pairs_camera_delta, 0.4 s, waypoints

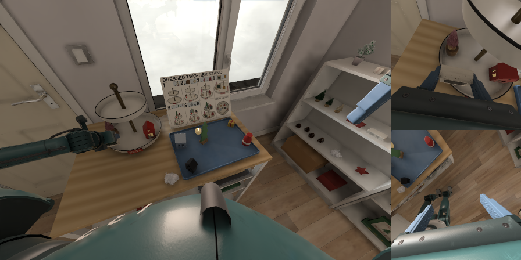R 362 -21 238, 0 70 72, 99 8 -7, 110. L -402 39 604, -23 1 97, 94 -24 22, 65. Base. Head 6 46. Camera 580, 0 -70 -72

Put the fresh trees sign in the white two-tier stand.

L: position x=+6 y=-6 z=+13 grip=-10 | base forward=+0 left=+0 turn_left=+0.0 | head pan=+0.0 tilt=-0.2
